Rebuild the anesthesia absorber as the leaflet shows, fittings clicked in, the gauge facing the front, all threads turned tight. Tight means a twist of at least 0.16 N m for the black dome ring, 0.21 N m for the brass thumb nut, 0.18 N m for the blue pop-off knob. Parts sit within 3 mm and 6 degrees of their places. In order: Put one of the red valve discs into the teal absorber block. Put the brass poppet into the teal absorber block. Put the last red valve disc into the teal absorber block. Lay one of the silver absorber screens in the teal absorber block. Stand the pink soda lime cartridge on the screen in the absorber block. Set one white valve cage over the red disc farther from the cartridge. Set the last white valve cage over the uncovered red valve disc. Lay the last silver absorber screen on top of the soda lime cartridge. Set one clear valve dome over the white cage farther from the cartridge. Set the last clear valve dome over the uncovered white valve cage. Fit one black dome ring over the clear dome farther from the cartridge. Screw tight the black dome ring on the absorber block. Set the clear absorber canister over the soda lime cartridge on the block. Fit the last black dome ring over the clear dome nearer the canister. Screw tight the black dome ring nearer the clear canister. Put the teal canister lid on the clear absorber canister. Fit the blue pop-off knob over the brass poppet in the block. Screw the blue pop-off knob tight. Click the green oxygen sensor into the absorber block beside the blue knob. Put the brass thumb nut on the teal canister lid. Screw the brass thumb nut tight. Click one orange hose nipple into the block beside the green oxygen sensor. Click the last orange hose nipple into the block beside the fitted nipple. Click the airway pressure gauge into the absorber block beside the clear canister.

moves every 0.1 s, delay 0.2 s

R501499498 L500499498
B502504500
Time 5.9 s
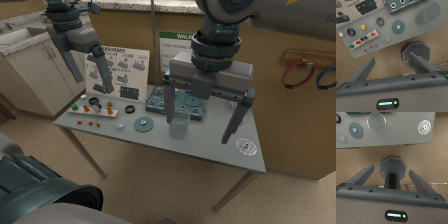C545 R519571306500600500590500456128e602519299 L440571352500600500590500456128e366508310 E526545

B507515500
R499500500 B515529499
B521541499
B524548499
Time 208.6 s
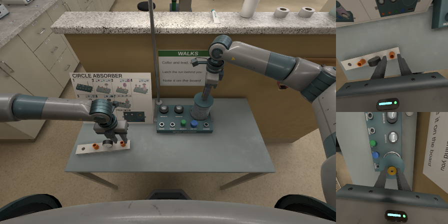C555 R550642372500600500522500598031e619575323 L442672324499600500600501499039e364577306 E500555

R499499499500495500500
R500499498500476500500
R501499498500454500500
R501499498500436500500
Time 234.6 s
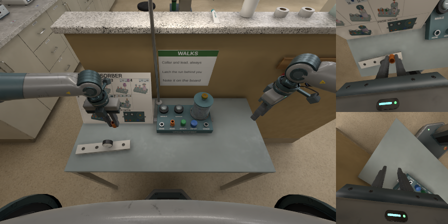C555 R605639340500600500413500451041e660561276 L440651338499600500600501500021e363564309 E500555

L565513516
L564517516
L563520515
L562523515
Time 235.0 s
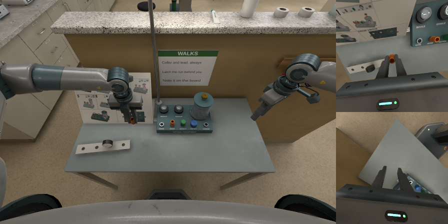C555 R605639340500600500413500451041e660561276 L461654343499600499600501500021e381568324 E500555

L560526514
L553526512
L543523510
L528516505
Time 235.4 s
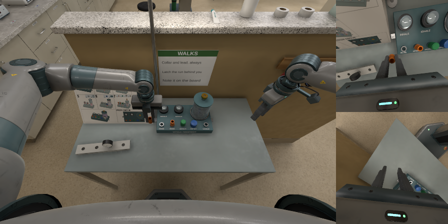C555 R605639340500600500413500451041e660561276 L481661348499600499600501500021e400575333 E500555

L514508502
hold
hold
hold
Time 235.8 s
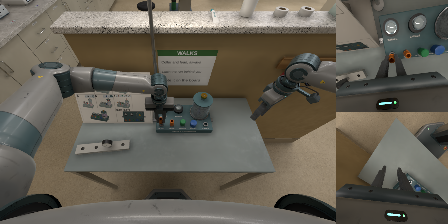C555 R605639340500600500413500451041e660561276 L493668351499600500600501500021e412580336 E500555

hold
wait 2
L498499499
hold
hold
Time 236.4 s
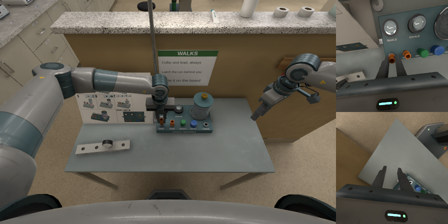C555 R605639340500600500413500451041e660561276 L493668351499600500600501500021e412580336 E500555

hold
hold
L499502498
L499506498
L499510497
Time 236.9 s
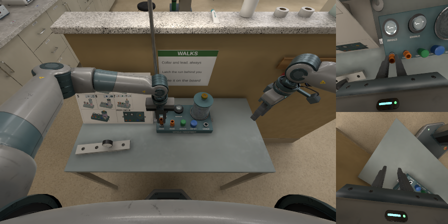C555 R605639340500600500413500451041e660561276 L493668351500600500600500500021e412580336 E500555

L499513498
L499516499
L499518499
L499520499
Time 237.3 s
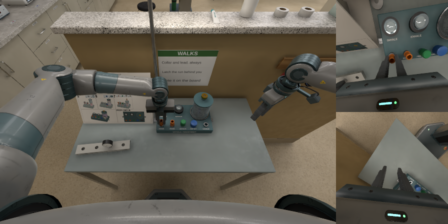C555 R605639340500600500413500451041e660561276 L493671351500600500600500500021e412582335 E500555

L499522498
L499523498
L499522498500500500500
hold
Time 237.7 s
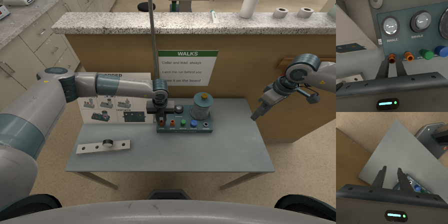C555 R605639341500600500413500451041e660561277 L493674352500600501600500499021e413584336 E500555

hold
hold
hold
L499510498
L499501498
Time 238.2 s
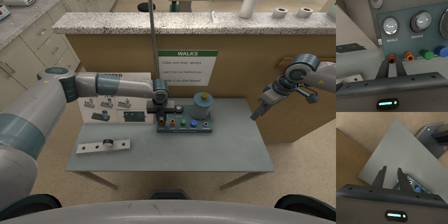C555 R605639341500600500413500451041e660561278 L493674353500600501600500499021e413584337 E500555

L499498498
L499496498
hold
hold
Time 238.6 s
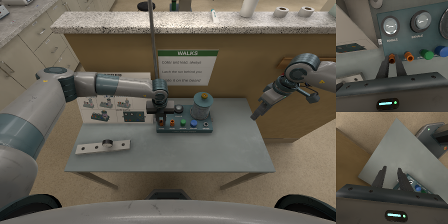C555 R605639340500600500413500451041e660561276 L493673351500600500600500499021e412584335 E500555

hold
hold
hold
L499497498500501500514
L499499498
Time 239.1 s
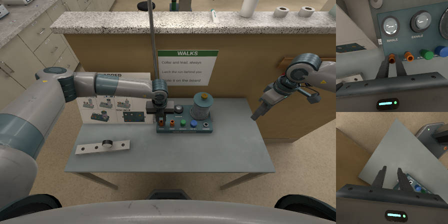C555 R605639340500600500413500451041e660561275 L493674351500600500600500499021e412584334 E500555

L499500498500502500500
L499500499
L499490499
L498477499
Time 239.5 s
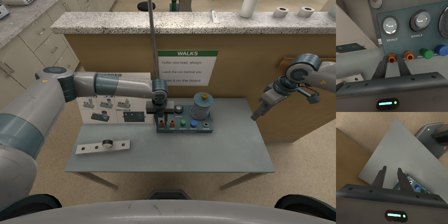C555 R605639340500600500413500451041e660561276 L493673351500600500600500498035e412583335 E500555

L494469497
L487466494500499500500
L476465488500497500500
L464466482500496500500
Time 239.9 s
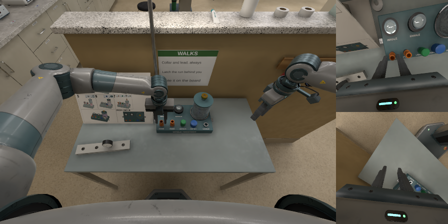C555 R605639340500600500413500451041e660561276 L492667350500600501600500497035e411580335 E500555

L451474476499495500500
L443484471499496500500
L438495469499496501500
L437502468500496501532e443494468
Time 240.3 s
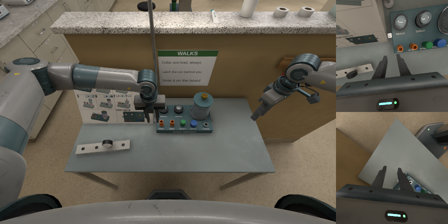C555 R605639340500600500413500451041e660561276 L480657345500600501600500502035e400574333 E500555

L436507469
L436509471500497500500
L435510472499497500500
L435511474
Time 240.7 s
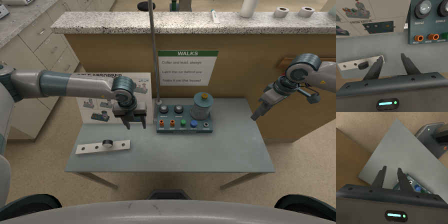C555 R605639340500600500413500451041e660561276 L461657336500600501600500506067e381572323 E500555

L434511475499498500500
L435511476500498500500
L441510479
L451509482
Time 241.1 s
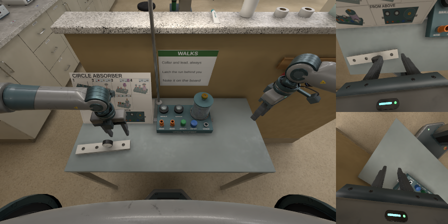C555 R605639340500600500413500451041e660561276 L440661328500600500600500508067e363571307 E500555

L467506488e482492474
Le491493488
hold
hold
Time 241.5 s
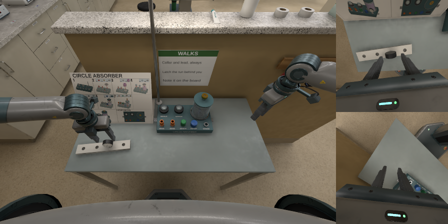C555 R605639340500600500413500451041e661561276 L425664323500600500600500509067e351569292 E500555

hold
hold
L500512499
L500524499500500500492
L500534499
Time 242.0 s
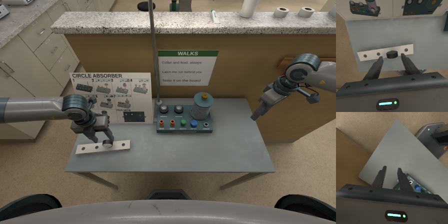C555 R605639340500600500413500451041e660561276 L424664323500600500600500509067e350568291 E500555

L500535499
L501526499
L500516499
hold
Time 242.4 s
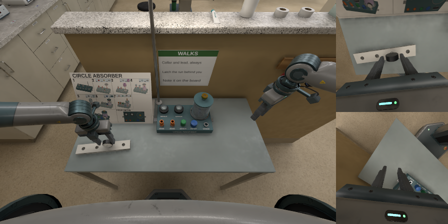C555 R605639340500600500413500451041e660561276 L424673323500600500600500509059e352572292 E500555

hold
hold
hold
L500499499500500500482
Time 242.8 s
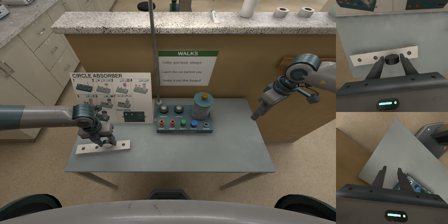C555 R605639340500600500413500451041e660561276 L424677323500600500600500509059e353575293 E500555

hold
hold
hold
L501492498
L502478497
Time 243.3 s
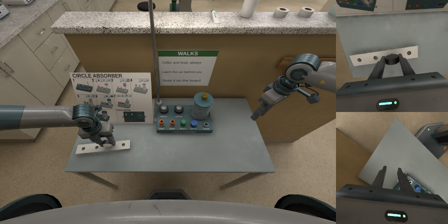C555 R605639340500600500413500451041e660561276 L424677323500600500600500509049e353575293 E500555

L506460496
L512444492
L520437491
L529436493e509477521
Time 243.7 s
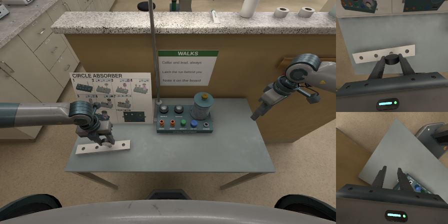C555 R605639340500600500413500451041e661561276 L426670322500600500600500510049e352572292 E500555

L541444498e522481537
L552455505500501500500e536485551
L561468511499502500500
L567478516500502500500
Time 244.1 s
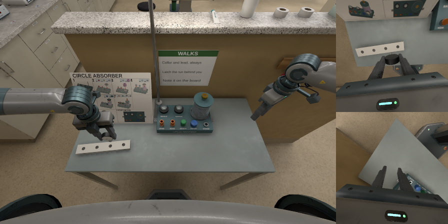C555 R605639340500600500413500451041e661561276 L436650321500600501600500510049e354566298 E500555

L570486519500502500500
L571492520500502500500
L571496521
L571497521500502499500e569504543
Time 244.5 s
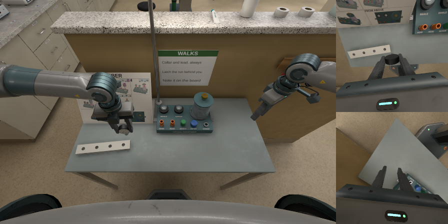C555 R605639340500600500413500451041e660561276 L456643326499600500600501507049e371564316 E500555

L571498521501502499500e569502538
L571499521501502499500
L570501520501502499500
L570503520501502499500
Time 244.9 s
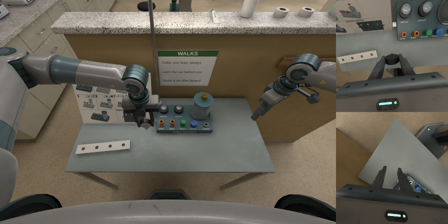C555 R605639340500600500413500451041e660561276 L480643333499600500600501505049e393565332 E500555

L570506519501502499500
L570510518501502499500
L570514517
L569518516500502499500
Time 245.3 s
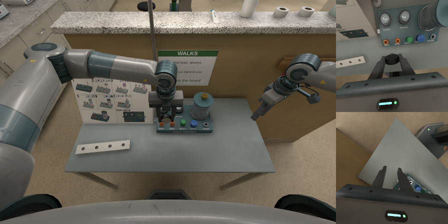C555 R605639340500600500413500451041e660561276 L502644339499600500600501503049e416567340 E500555

L568521515
L567524513
L567527512501501499500
L566528512
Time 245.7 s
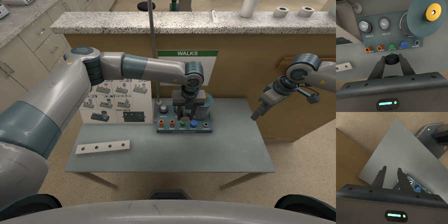C555 R605639340500600500413500451041e660561276 L525650345499600499600501501049e438571342 E500555

L562527511502502499500
L556525510
L542519508
L524511504
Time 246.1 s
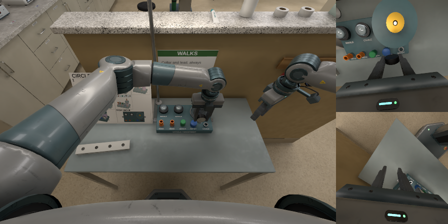C555 R604639340500600500413500451041e660561276 L546659348499600499600501500049e461577339 E500555

L509504502
hold
hold
hold
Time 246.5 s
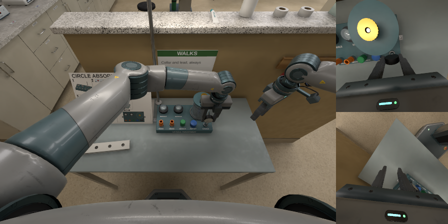C555 R604639340500600500413500451041e659561276 L554663350500600500600500499049e472579335 E500555

L500502500
L500506500
L500510500
L499513499
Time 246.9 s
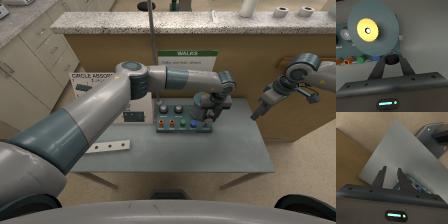C555 R604639340500600500413500451041e659561276 L555664350500600500600500499049e472579335 E500555

L499516499
L499518499
L499519499
L499521500
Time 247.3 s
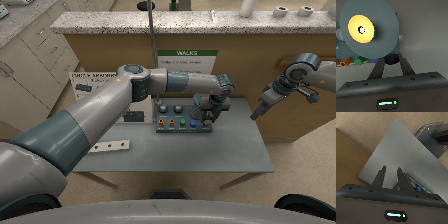C555 R604639340500600500413500451041e660561276 L555668350500600500600500499049e473582334 E500555

L499522500
hold
hold
hold
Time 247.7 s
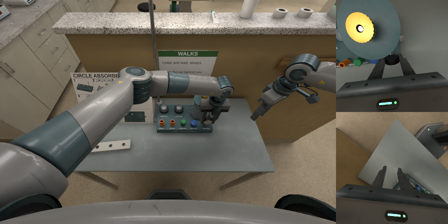C555 R605639341500600500413500451041e660561278 L556670352500600501600500499050e475583335 E500555

hold
hold
L499507499
L500500499
L500498499
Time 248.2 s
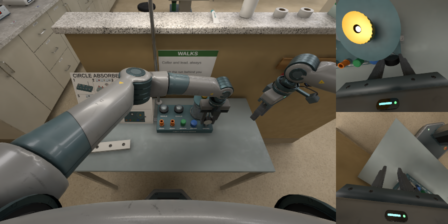C555 R605639341500600500413500451041e660561278 L556671352500600501600501499049e475584335 E500555

L500496499
hold
hold
hold
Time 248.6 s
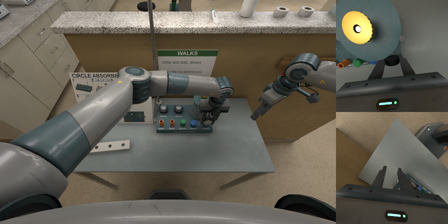C555 R605639340500600500413500451041e660561276 L555670350500600501600500499049e474583334 E500555

hold
L500497499499501500513
L500499499
L499499499500502500500
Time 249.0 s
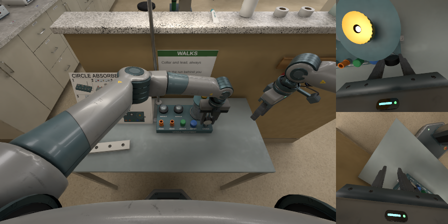C555 R604639340500600500413500451041e660561276 L555670350500600501600500499049e473583334 E500555

L499499499
L498487499500501500500
L498474499
L497462499
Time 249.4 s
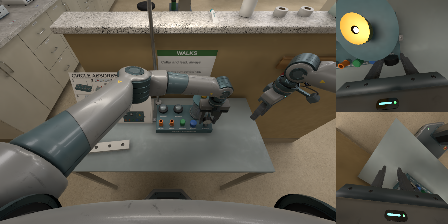C555 R604639340500600500413500451041e659561276 L555670350499600500600501498062e474583334 E500555

L494455499
L488447499
L480440498
L469440496
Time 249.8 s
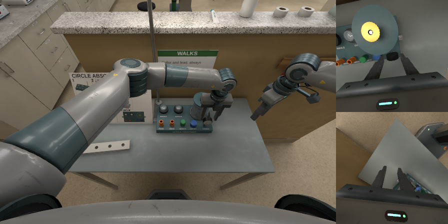C555 R604639340500600500413500451041e659561276 L554659350500600500600500498062e472577336 E500555

L458445491
L446459485
L438474480
L432489476
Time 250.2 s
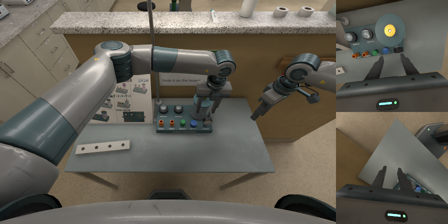C555 R604639340500600500413500451041e659561276 L544640349500600501600500497062e462566341 E500555

L430500474e434505501
L430507472
L430510472
L429511473
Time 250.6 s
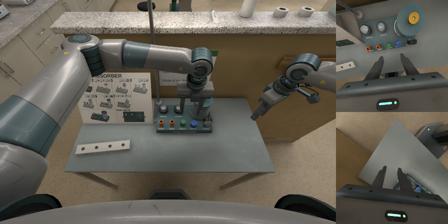C555 R604639340500600500413500451041e660561276 L524636342500600501600500497062e441563343 E500555

L429509474
L428507476
L428504477
L427502479
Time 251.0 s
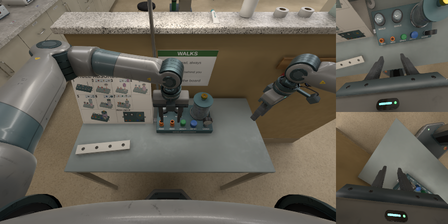C555 R605639340500600500413500451041e660561276 L501640335500600501600500497062e420566341 E500555

L427499480
L427497482
L428495483
L434494485
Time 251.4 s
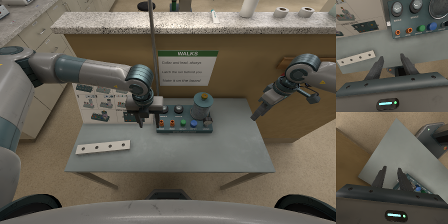C555 R605639340500600500413500451041e660561276 L478640328500600501600500497062e397566333 E500555

L444494488e448487464
L462495492e466489475
Le483494487
hold
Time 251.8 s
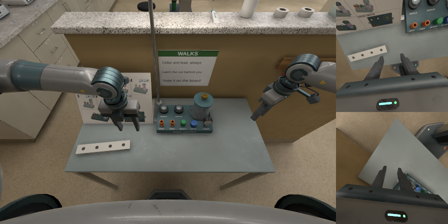C555 R605639340500600500413500451041e661561276 L458639324500600500600500497062e376563321 E500555

hold
hold
L499500498
hold
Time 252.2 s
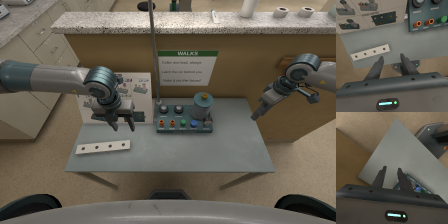C555 R605639340500600500413500451041e660561276 L455638324500600500600500497062e371561317 E500555

hold
hold
hold
hold
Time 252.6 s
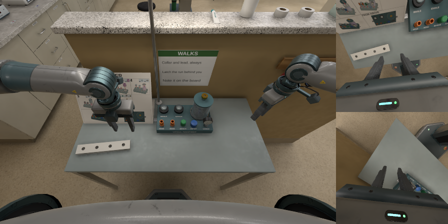C555 R605639340500600500413500451041e660561276 L455638324499600500600501497062e371562318 E500555

hold
hold
hold
hold
